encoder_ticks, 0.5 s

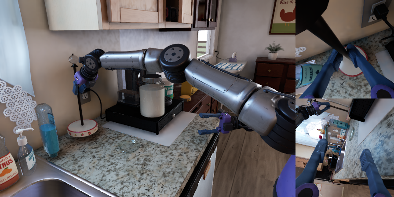R joints 78 5 -112 82 -93 -24 -96, 480 216 79, 20 98 0, 0 0 -100, 70. L joints 111 24 118 34 63 44 160, 653 747 237, 56 44 -71, 62 -79 0, 11. Torso joints 269. Camera -247 649 496, 91 -23 -34, -25 -97 -2
2934,2109,770,2977,984,1769,959,70,3311,2322,3394,2435,2766,2548,3865,11,269

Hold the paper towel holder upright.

2935,2111,772,2981,987,1771,955,70,3511,2235,3494,2756,2809,2496,3524,0,269
